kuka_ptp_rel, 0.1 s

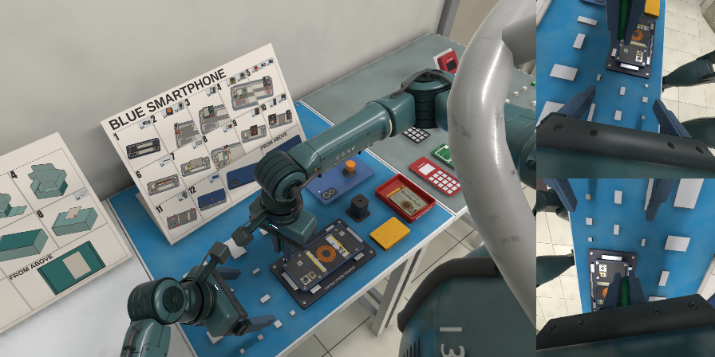R joints 69 33 -85 108 -109 89 160, 406 -97 888, 0 0 -100, 100 8 0, 12. L joints 45 31 -63 97 85 -69 -55, 403 9 867, -17 -62 -76, -97 26 0, 100. Torso joints 426. Base. Camera 151 191 1525, 46 -48 -75, -77 -64 -7

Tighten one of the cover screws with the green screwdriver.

R: PTP_REL {A1 1.18, A2 0.01, A3 -1.34, A4 0.06, A5 0.67, A6 -0.67, A7 -11.90}
R: GRIP(0.0)
L: PTP_REL {A1 0.03, A2 0.02, A3 0.02, A4 0.06, A5 0.02, A6 -0.03, A7 0.05}
